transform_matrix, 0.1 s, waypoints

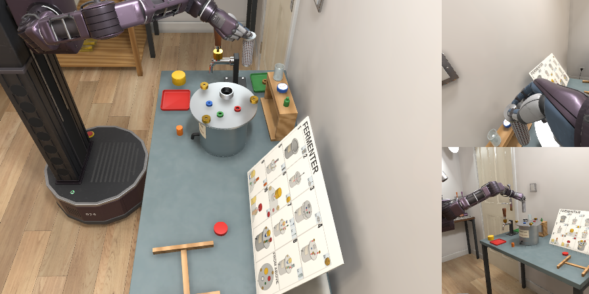R 706 -170 1104, 76 31 -58, 38 -93 0, 0, tips 13 35 104, 13 57 105, 6 37 53, -8 36 47, -19 35 43. Base. Camera 611 -1159 1722, 1 65 -76, 100 -1 1
matrix: 0.533 0.376 0.758 0.706 0.216 -0.927 0.308 -0.170 0.818 -0.001 -0.575 1.104; gripper: 0.000; thumb: 0.013 0.035 0.104; index: 0.013 0.057 0.105; middle: 0.006 0.037 0.053; ring: -0.008 0.036 0.047; little: -0.019 0.035 0.043
base: 0.000 0.000 0.000

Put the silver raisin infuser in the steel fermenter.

matrix: 0.486 0.539 0.688 0.690 0.308 -0.842 0.442 -0.192 0.818 -0.002 -0.575 1.125; thumb: 0.014 0.043 0.101; index: 0.014 0.048 0.103; ring: -0.009 0.037 0.047; little: -0.018 0.035 0.044
